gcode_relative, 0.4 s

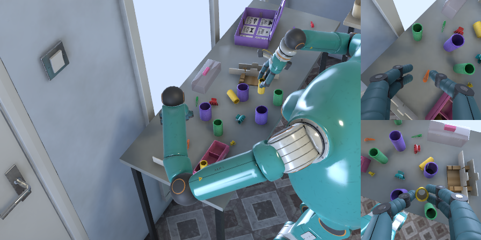R 392 -154 139, 37 20 -90, 50 -87 1, 18, tips 0 -17 145, 12 17 146, -12 18 146. L 526 182 128, 30 -27 -91, -66 -75 1, 31, tips 0 25 145, 12 -24 147, -12 -23 147. Base. Camera -320 935 1396, 49 -45 -75, -74 -67 -9

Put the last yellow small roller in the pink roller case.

T1 G91 G1 X-7.0 Y96.7 Z3.2 A-0.4 B-0.1 C10.0 S3.2
T2 G91 G1 X37.8 Y-12.2 Z-1.9 A-0.4 B-0.7 C2.4 S31.0
